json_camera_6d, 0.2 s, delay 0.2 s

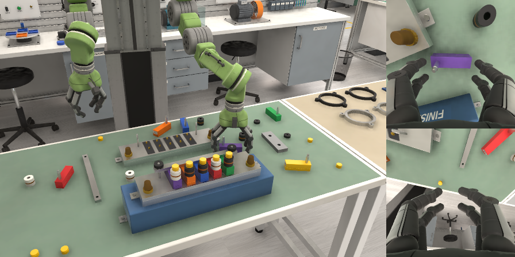R -349 -66 1092, -15 75 65, -78 32 -54, 30, tips 18 -23 146, 18 23 147, -18 23 146, -18 -23 146. L 131 61 1144, -1 85 52, 100 1 -1, 94, tips 18 54 146, 18 -55 147, -18 -55 147, -18 54 147. Base. Camera 680, 0 -85 -52
{"right": {"position": [-0.349, -0.066, 1.092], "rotation": [0.608, 0.586, -0.535, -0.780, 0.318, -0.539], "gripper": 0.030, "thumb": [0.018, -0.023, 0.146], "index": [0.018, 0.023, 0.147], "middle": [-0.018, 0.023, 0.146], "ring": [-0.018, -0.023, 0.146]}, "left": {"position": [0.131, 0.061, 1.144], "rotation": [0.017, -0.524, 0.851, 1.000, 0.015, -0.011], "gripper": 0.094, "thumb": [0.018, 0.054, 0.146], "index": [0.018, -0.055, 0.147], "middle": [-0.018, -0.055, 0.147], "ring": [-0.018, 0.054, 0.147]}, "base": [0.000, 0.000, 0.000]}

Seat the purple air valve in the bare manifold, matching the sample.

{"right": {"position": [-0.349, -0.066, 1.092], "rotation": [0.607, 0.587, -0.536, -0.781, 0.317, -0.538], "gripper": 0.031, "thumb": [0.018, -0.022, 0.146], "index": [0.018, 0.023, 0.147], "middle": [-0.018, 0.023, 0.146], "ring": [-0.018, -0.023, 0.146]}, "left": {"position": [0.131, 0.070, 1.149], "rotation": [0.017, -0.521, 0.854, 1.000, 0.013, -0.012], "gripper": 0.094, "thumb": [0.018, 0.054, 0.147], "index": [0.018, -0.055, 0.147], "middle": [-0.018, -0.055, 0.147], "ring": [-0.018, 0.054, 0.146]}, "base": [0.000, 0.000, 0.000]}
